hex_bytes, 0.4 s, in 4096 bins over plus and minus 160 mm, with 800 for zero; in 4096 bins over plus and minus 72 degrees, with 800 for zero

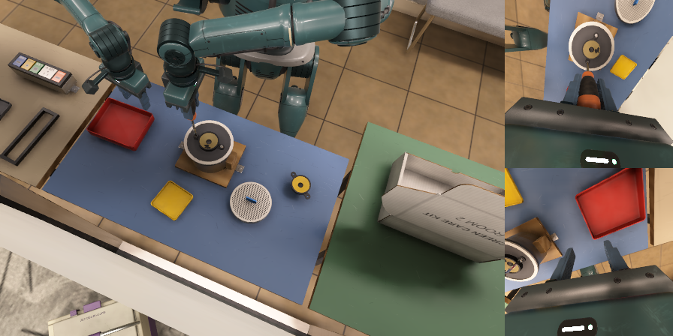R -275 745 504, 0 100 1, -86 -1 52, 54. L -109 648 418, 0 100 0, -30 0 -95, 29. Base. Camera 903, 5 92 38, 100 -5 0

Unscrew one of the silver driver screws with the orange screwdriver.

80080080080080080081781380071D8007FC88FFFF800800800
